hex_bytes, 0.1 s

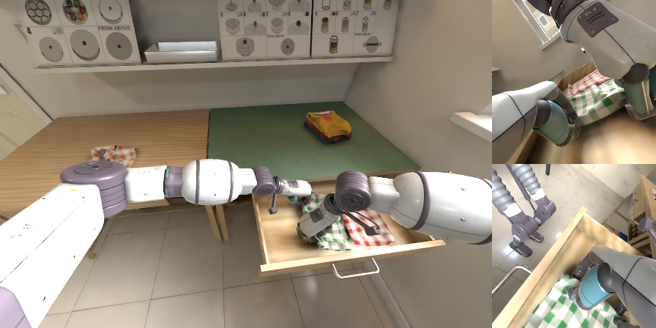R 257 613 233, 35 94 4, -93 35 -10, 1, tips 22 51 151, 30 72 154, 5 72 153. L 238 618 374, 34 94 7, -91 35 -20, 1, tips 22 -49 151, 30 -70 153, 6 -71 153. Base. Head -9 46. Camera 1323, 0 72 70, 100 0 0

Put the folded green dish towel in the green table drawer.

7FF80F7E87D580A7FDFFF8008008008008008008008008007FC8107EC7D77F7803FFF800800800800800800800800800800800800800800
